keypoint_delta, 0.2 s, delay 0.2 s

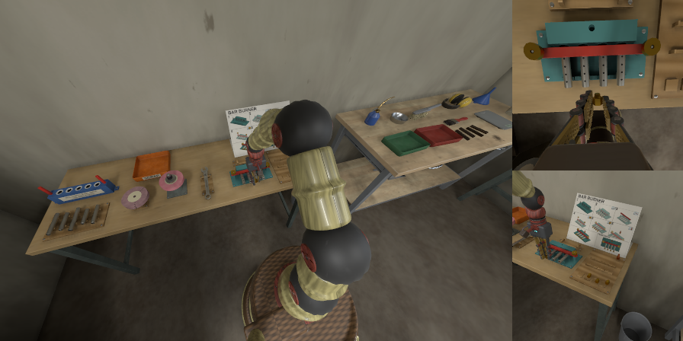R 1 776 554, 1 100 2, 96 -1 29, 19. Camera 841, 0 78 62, 100 0 0

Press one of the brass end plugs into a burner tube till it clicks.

R439518481516499504480500493
